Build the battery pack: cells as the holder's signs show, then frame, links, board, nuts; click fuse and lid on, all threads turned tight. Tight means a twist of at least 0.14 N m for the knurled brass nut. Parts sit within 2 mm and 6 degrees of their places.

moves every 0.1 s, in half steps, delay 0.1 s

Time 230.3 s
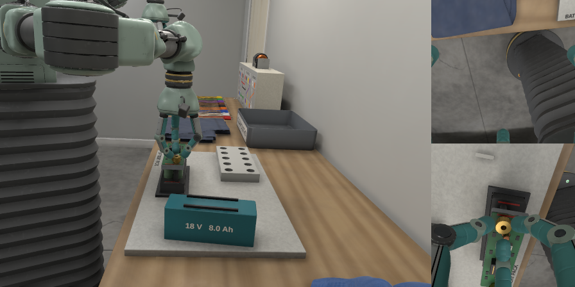C518 R480566431500600500402500518023t500481647i516509647m483510646e453505366 L446515554500600500547500412142t500582647i571459647m429459647e395469600

R498496501500360500500
R496496502502360499500
R496496502502360499500
R496498502500360500500e504492503 Le504502498
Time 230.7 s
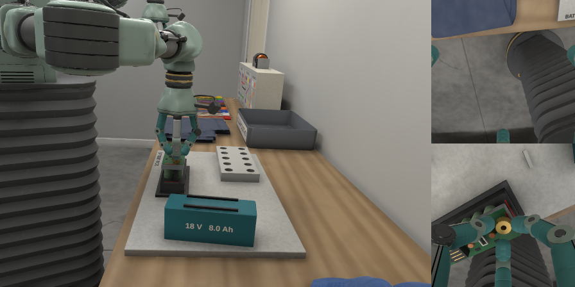C518 R480566431499600500424500435023t500481647i516509647m483510646e453505366 L446515554500600500547500412142t500582647i571459647m429459647e395469600

R498496501499358498500
R498496501499358498500
R496496500500358500500
R496498500500360500500
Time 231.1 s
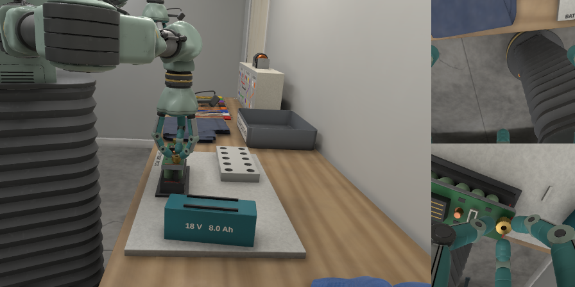C518 R480566431500600500502500400023t500481647i516509647m483510646e454504366 L446515554500600500547500412142t500582647i571459647m429459647e395469600

R496498500500360500500
R496498502500360500500
R497496499500360500500
R498496501500360500500
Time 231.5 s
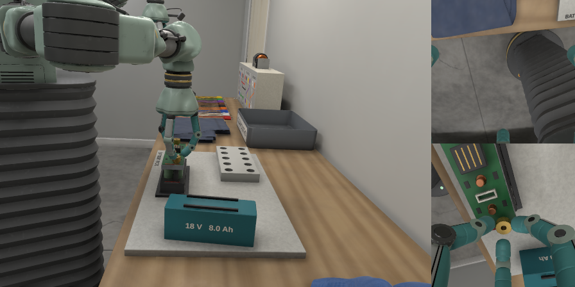C518 R480566431500600500579500438023t500481647i516509647m483510646e453504366 L446515554500600500547500412142t500582647i571459647m429459647e395469600

R497498499500360500500
R496498502500366500500e504492504 Le505502497
R496504500500408500500
R498506501500454500500
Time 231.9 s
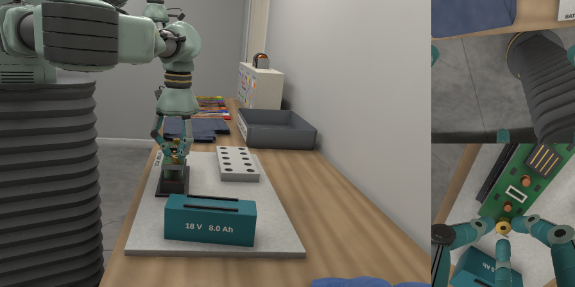C518 R480566431500600500598500521023t500481647i516509647m483510646e453503366 L446515554500600500547500412142t500582647i571459647m429459647e395469600

R497508499
R498504501t500505500i496498500m503498500
Rt500506500i495497500m504498500
Rt500506500i495497500
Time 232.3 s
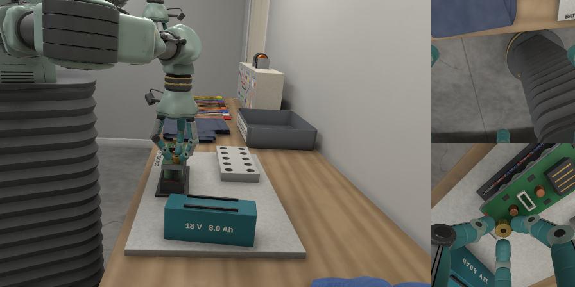C518 R480568431500600500592500540021t500482647i516509647m483510646e453503366 L446515554500600500547500412142t500582647i571459647m429459647e395469600

Rt500501499i499500499m504498500
Rt500507496i491495495m507496496
Rt500514493i483490490m515491491
Ri483490490
hold
Rt500511495i486492492m512493493
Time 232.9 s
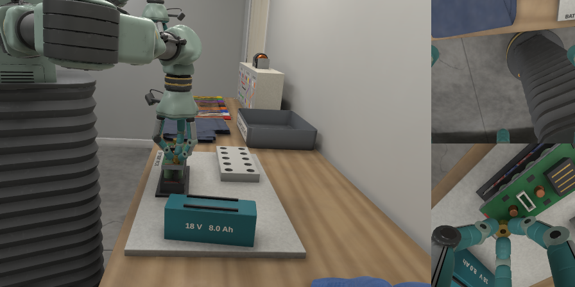C518 R480568431500600500592500540013t500486646i512507647m487508646e453503366 L446515554500600500547500412142t500582647i571459647m429459647e395469600

Rt500504498i494496497m505497497
Rt500503498i493496496m506496496
Rt500504498i492495495m508496496
Rt500505498i491495495m509495496
Rt500506497i490494494m510495495
Rt500507497i489494494m511494494
R496506500t500508496i488493492m512493493
R496510500500508500500i487492492
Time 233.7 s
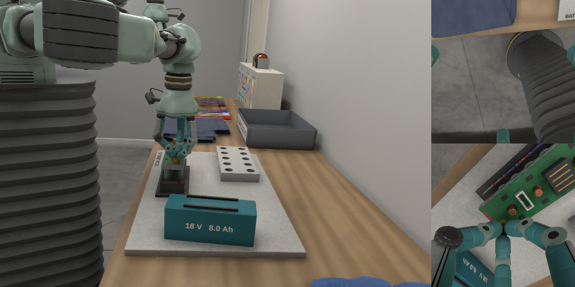C518 R480567431500600500592500540006t500490644i509505645m489506645e453503366 L446515554500600500547500412142t500582647i571459647m429459647e395469600

R496514500500550500500t500509495i486492491m514492492
R496516500500596500500t500510495i485491490m515492491
R496518500499628503500t500511494i484491489m516491490
R496518500499640503500i483490489
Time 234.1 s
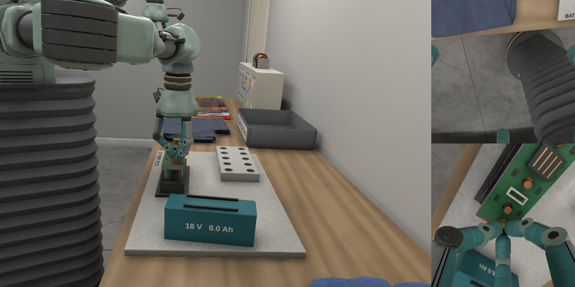C518 R480567431501600500600499504006t500490644i509506645m489506645e453503366 L446514554500600500547500412142t500582647i571459647m429459647e395469600

R496518500501642502500t500512493i482489487m518490488
R496518500501642502500
R496516500501642502500t500514492i480488486m520489487
R496516500499642503500i479488485m520488486
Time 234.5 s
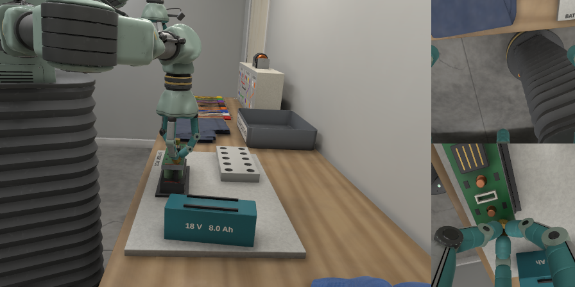C518 R481567431501600500567500426007t500491644i509506645m489507644e453504366 L446515554500600500547500412142t500582647i571459647m429459647e395469600

R496516500499642503500t500515491i478487484m521487485e505502502
R496516502501640502500e506502504
R496516502500640500500t500516490i477486482m523486483e505502502
R496516502500642500500t500517490i476485482m524486483e504506503
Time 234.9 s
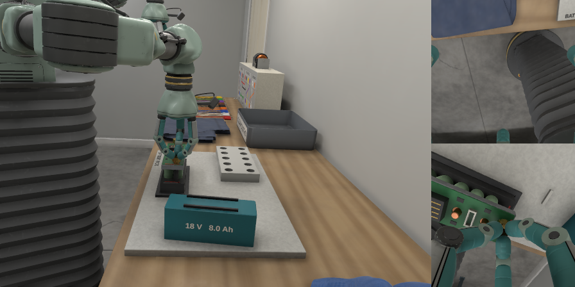C518 R481567431500600500485500401007t500491644i509506645m489507644e453504366 L446514554500600500547500412142t500582647i571459647m429459647e395469600

R496516502501642502500t500518489i475485481m525485482e504506503
R496516502501642502500i474485480m525485481
R496516502501640502500t500519488i473484479m526484480
R496516502500636500500t500520487i472484478m527484479
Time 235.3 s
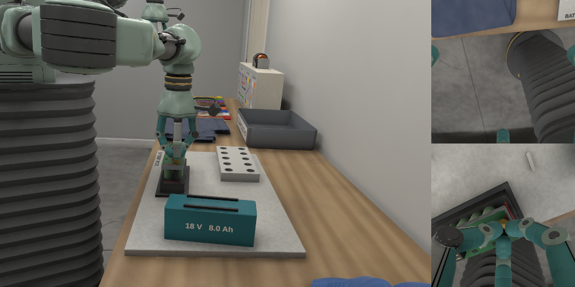C518 R480567430500600500414500449006t500491644i510506645m489507644e453505366 L446514554500600500547500412142t500582647i571459647m429459647e395469600

R497516504500608500500i472483477m528484478
R497516504500576500500
R499516503501552502500
R499516503501546502500t500521486i471484476
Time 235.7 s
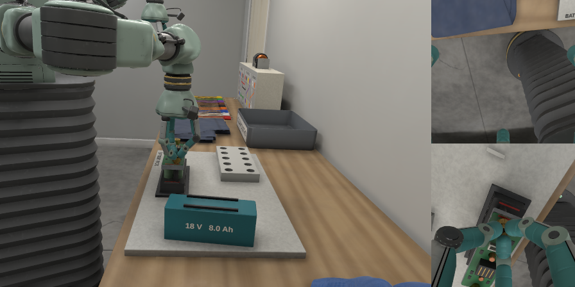C518 R480567431501600500400501510006t500491644i510505645m489507644e453505366 L446514554500600500547500412142t500582647i571459647m429459647e395469600

R499516503501546502500
R498516501500544500500
R498516501500544500500
R498516501500544500500
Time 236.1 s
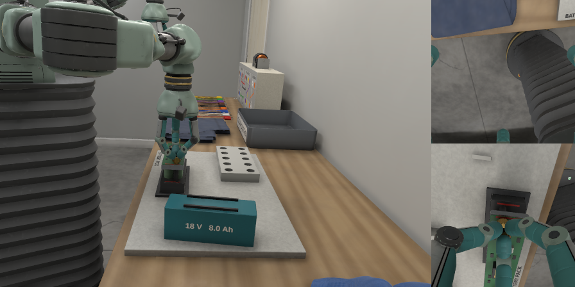C518 R480567431500600500407500537006t500491644i510505645m490507644e453506366 L446514554500600500547500412142t500582647i571459647m429459647e395469600

R498516501500546500500
R498516501500544500500
R498516501500544500500
R498516501500544500500
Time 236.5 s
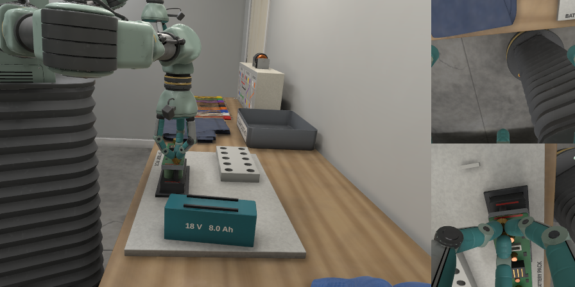C518 R480567431500600500421501561006t500490644i510505645m490507644e453506366 L446514554500600500547500412142t500582647i571459647m429459647e395469600

R498516501500546500500
R500516500501546502500
R499516498501546502500
R499516498500544500500
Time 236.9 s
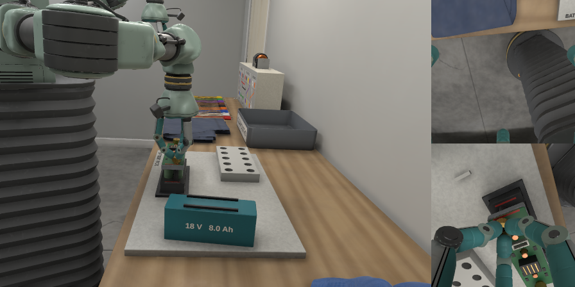C518 R480567431500600500440500580006t500490644i511504645m491507644e454506366 L446514554500600500547500412142t500582647i571459647m429459647e395469600

R497516499500544500500
R497516499500544500500
R497516499500536500500
R497516499500526500500
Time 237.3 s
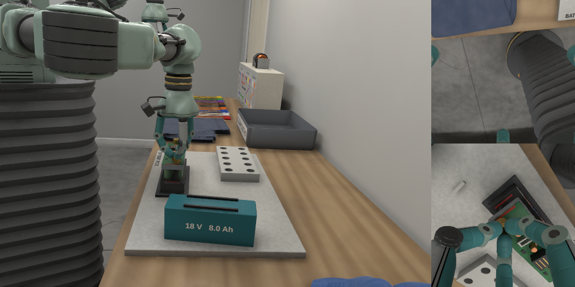C518 R480567431500600500464500593007t500490644i511504645m491507644e454506366 L446514554500600500547500412142t500582647i571459647m429459647e395469600

R497516499500518500500
R497516499500516500500
R496516497500516500500e502498499
R496516497500516500500e503496501
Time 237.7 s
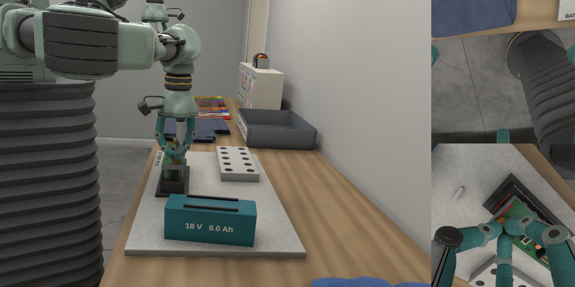C518 R480567431500600500475500597007t500490644i512504645m491507644e454507366 L446514554500600500547500412142t500582647i571459647m429459647e395469600

R496516497500516500500
R496516497500516500500
R496516497500518500500
R496516497500518500500
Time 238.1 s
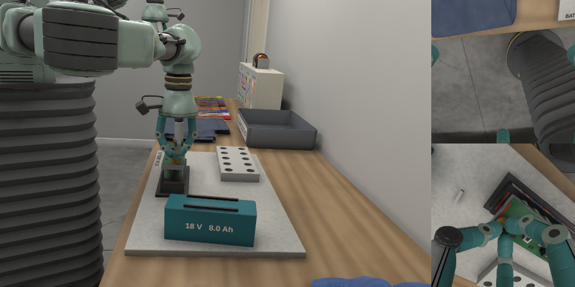C518 R481567431500600500483500599007t500490644i512503645m492508644e454506366 L446515554500600500547500412142t500582647i571459647m429459647e395469600

R495516498500516500500
R499498498500496500500
hold
hold
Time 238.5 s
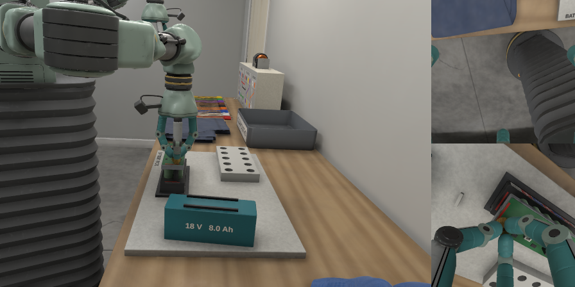C518 R481567431500600500487500599007t500490644i512503645m492508645e453506366 L446515554500600500547500412142t500582647i571459647m429459647e395469600

hold
hold
R497498499499500498500t500520487i469486477m524483479
R497496499499498498500t500512492i479491486m515488487
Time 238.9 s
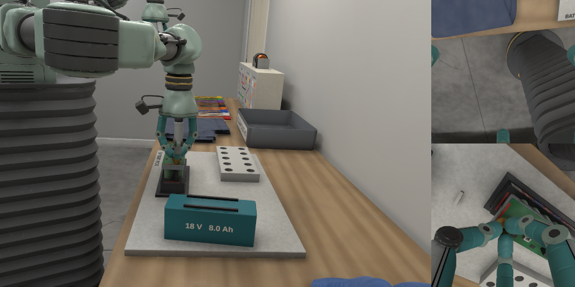C518 R481567431500600500485500599007t500490644i512504645m492508645e453506366 L446514554500600500547500412142t500582647i571459647m429459647e395469600

R497490499t500498499i495500497m500497498
R496482500t500492502i503505501m493501502
R496464509500486500500t500491503i504506502m492501502
R495454525500466500500t500493503
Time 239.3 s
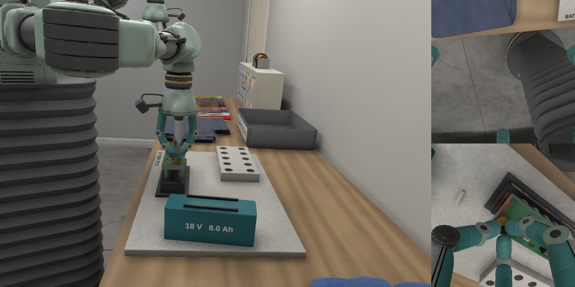C518 R481566431500600500484500599011t500486645i512506645m489507645e453505366 L446515554500600500547500412142t500582647i571459647m429459647e395469600

R491460558500440500500t500498501m497501501
R489476590500420500500
R488496615500406500500
R486510625500400500500
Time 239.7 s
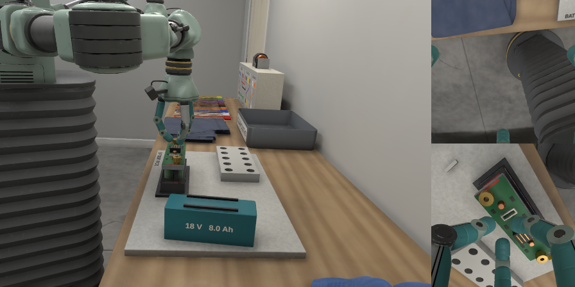C518 R479560442500600500447500585020t500482647i516509647m484508646e460504372 L446514554500600500547500412142t500582647i571459647m429459647e395469600

R485516628502398499500e582498616
R484518629502398499500e576496621
R484518629502398499500e568496627
R484520629500396500500e557498633 Le502504499
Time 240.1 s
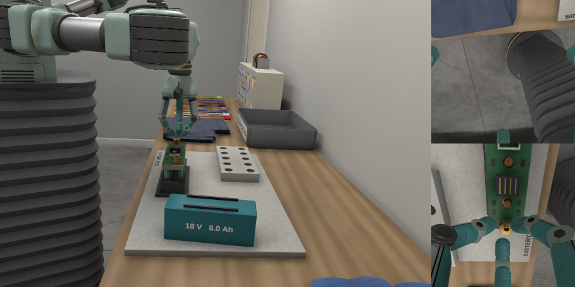C518 R478563465500600500407500536021t500482647i516509647m484509646e475504392 L446514554500600500547500412142t500582647i571459647m429459647e395469600

R484526626500396500500e546502633
R487536618502398499500e535506625
R488552593502408499500
R491568563502422499500
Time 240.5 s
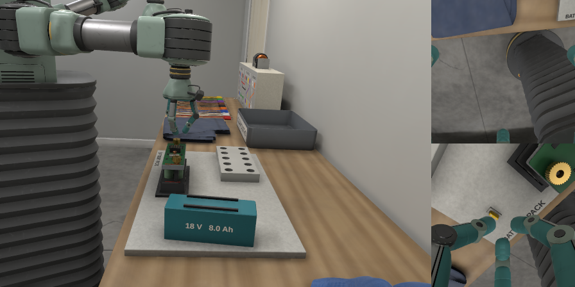C518 R475569488500600500404500472021t500482647i516509647m484509646e484504416 L446515554500600500547500412142t500582647i571459647m429459647e395469600

R495572530502450499500
R496564509
R497540499
hold
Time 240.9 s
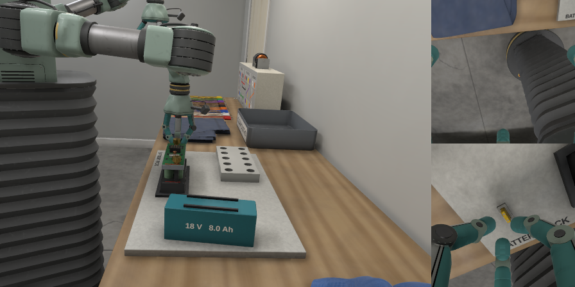C518 R475582494500600501416500445021t500482647i516509647m484509646e486509425 L446515554500600500547500412142t500582647i571459647m429459647e395469600

hold
hold
R498506501
R498514501497498499500
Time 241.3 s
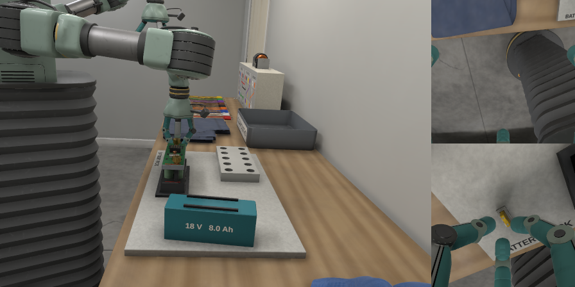C518 R475583494500600501416500446021t500482647i516509647m484509646e486511425 L446515554500600500547500412142t500582647i571459647m429459647e395469600

R497522499
R497520499
R497516499
R497510499
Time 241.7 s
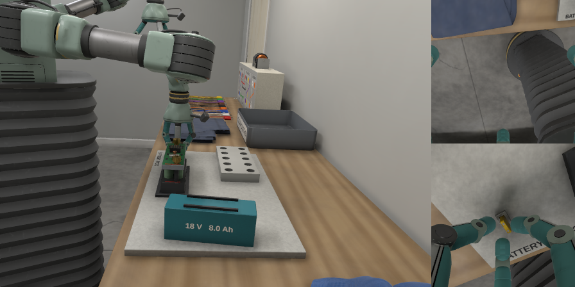C518 R475587494500600500417500445021t500482647i516509647m484509646e486513426 L446515554500600500547500412142t500582647i571459647m429459647e395469600

hold
hold
hold
Rt500505500i495497500m504498500
hold
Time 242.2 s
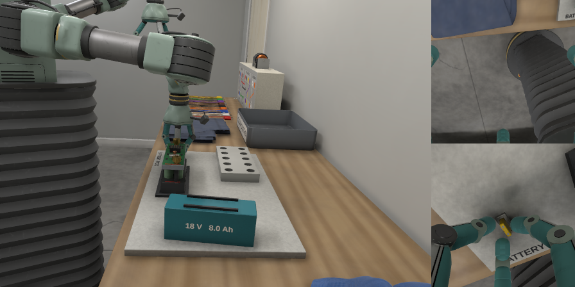C518 R475588494500600500417500445020t500482647i516509647m484508646e485514426 L446515554500600500547500412142t500582647i571459647m429459647e395469600

Rt500505500m505498500
Rt500505500i495497500m505498500
Rt500501500i499499500m501500500
Rt500503498i495497497m504498497
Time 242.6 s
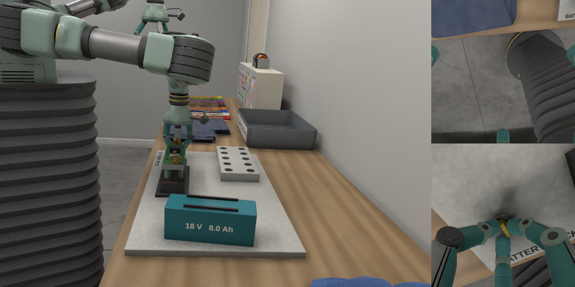C518 R475588494500600500417500445009t500488647i511506647m489506647e485514426 L446515554500600500547500412142t500582647i571459647m429459647e395469600

Rt500506496i491494494m508495495
Rt500508496i489493493m510494494
R498498501m509496496
Ri488493493m506500497
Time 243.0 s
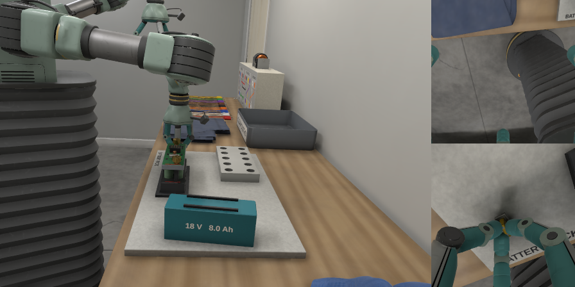C518 R475588494500600500417500445003t500491645i510506646m492502644e485514426 L446515554500600500547500412142t500582647i571459647m429459647e395469600

Rm505501498
Ri489493493
hold
hold
R497470499
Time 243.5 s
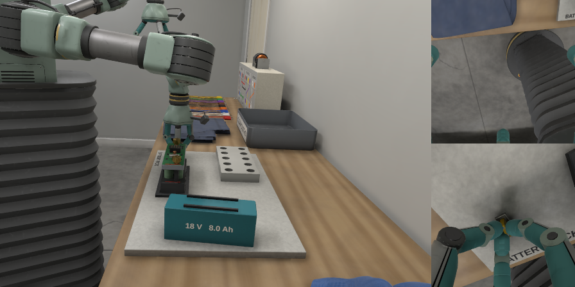C518 R475588494500600500417500445003t500491645i510506646m492503644e485514426 L446515554500600500547500412142t500582647i571459647m429459647e395469600

R498442496i490492493m506502498
R498414487
R499408471
R502412441
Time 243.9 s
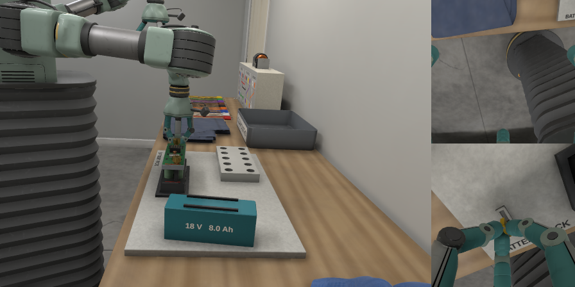C518 R475580493500600500416500445003t500491645i510506646m493503644e486509425 L446515554500600500547500412142t500582647i571459647m429459647e395469600

R505426411500502500500i489491493
R505440388
R505452379
R504456377i489490493m506503499
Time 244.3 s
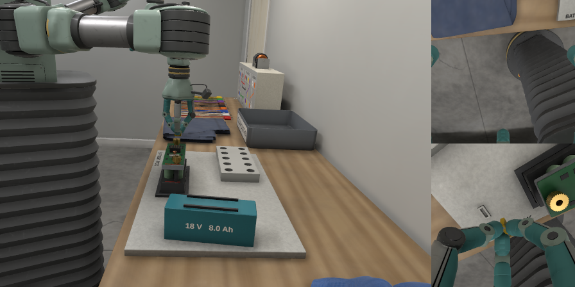C518 R476566480501600500416501446003t500491645i510506646m493503644e482500410 L446515554500600500547500412142t500582647i571459647m429459647e395469600

R505460379
R505464379
R505472384
R503494403
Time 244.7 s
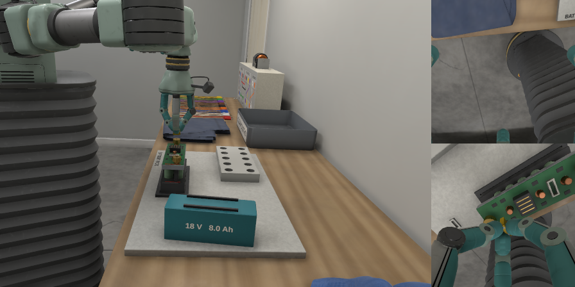C518 R477559457501600501416501446003t500491645i510506646m493504645e472497387 L446515554500600500547500412142t500582647i571459647m429459647e395469600

R502520428i489494493m506497496
R499542458
R500550482
R499536498
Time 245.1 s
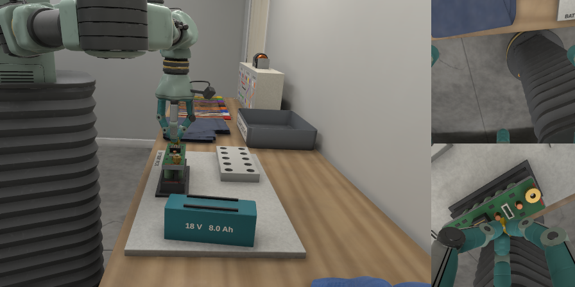C518 R478561442500600500416500446003t500491645i510506646m493502644e461500373 L446514554500600500547500412142t500582647i571459647m429459647e395469600

hold
R496500502
Ri490493494m507499497
hold
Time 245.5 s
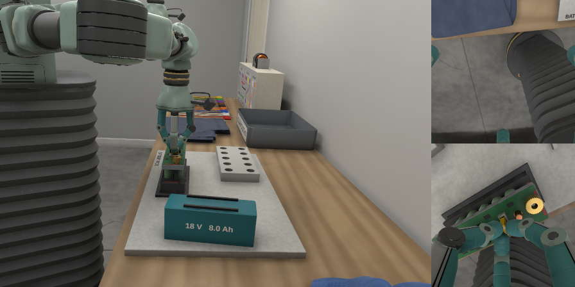C518 R478566441500600500416500446003t500491645i510506646m493502644e461502373 L446515554500600500547500412142t500582647i571459647m429459647e395469600

hold
R496498502500496500500
R496500502500490500500
R496504502
